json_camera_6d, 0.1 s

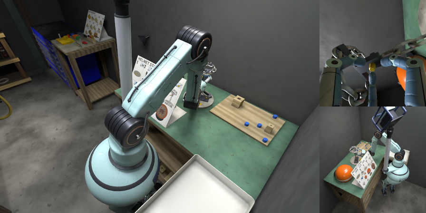R 262 -187 1033, 38 -66 65, -78 15 60, 37, tips 0 -26 132, 24 14 132, -22 13 132. Base. Camera 738, -1 -75 -66
{"arm": {"position": [0.262, -0.187, 1.033], "rotation": [0.496, 0.734, 0.463, -0.783, 0.148, 0.605], "gripper": 0.037, "thumb": [0.000, -0.026, 0.132], "index": [0.024, 0.014, 0.132], "middle": [-0.022, 0.013, 0.132]}, "base": [0.000, 0.000, 0.000]}

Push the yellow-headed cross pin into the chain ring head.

{"arm": {"position": [0.264, -0.188, 1.035], "rotation": [0.499, 0.731, 0.465, -0.781, 0.147, 0.606], "gripper": 0.040, "thumb": [0.000, -0.026, 0.132], "index": [0.027, 0.016, 0.136], "middle": [-0.023, 0.013, 0.132]}, "base": [0.000, 0.000, 0.000]}
